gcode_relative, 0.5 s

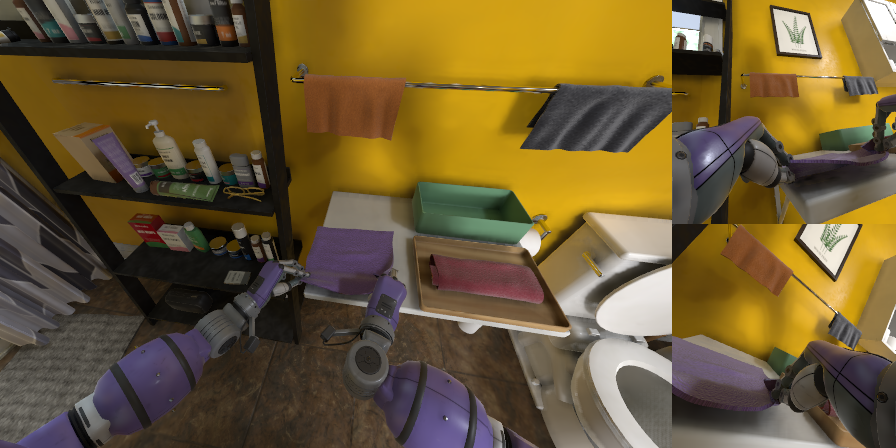R 481 -56 33, 67 -10 -73, 68 -31 66, 0, tips 14 48 122, 24 44 124, 6 62 125, -10 43 56. L 481 151 28, 58 -61 -54, -68 0 -73, 0, tips 16 -39 126, 27 -48 125, 5 -48 125, -10 -43 55. Base. Head 9 45. Camera 174 13 535, 70 11 -70, 16 -99 0

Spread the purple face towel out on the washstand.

T1 G91 G1 X-13.8 Y-0.5 Z-5.3 A-0.5 B-0.2 C-0.1 S0.0
T2 G91 G1 X-14.1 Y0.2 Z-5.7 A0.1 B-0.6 C0.0 S0.0
